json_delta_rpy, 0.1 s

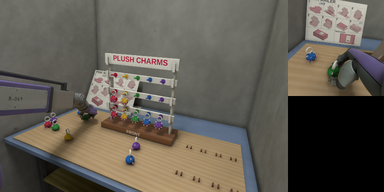R 735 298 43, 10 49 -87, 98 -20 0, 31, tips 15 21 122, 24 67 123, 6 67 123, -8 29 70, -16 30 60. Base. Camera 16 -500 515, 84 46 -30, 49 -87 4

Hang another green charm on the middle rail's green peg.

{"arm": {"position": {"x": -3.4, "y": -9.4, "z": 10.1}, "rotation": {"roll": -0.5, "pitch": 0.3, "yaw": -1.8}, "grip": 0.18, "ring": {"ring_x": 0.1, "ring_y": -0.7, "ring_z": -2.2}, "little": {"little_x": -0.2, "little_y": 1.0, "little_z": -1.6}}}
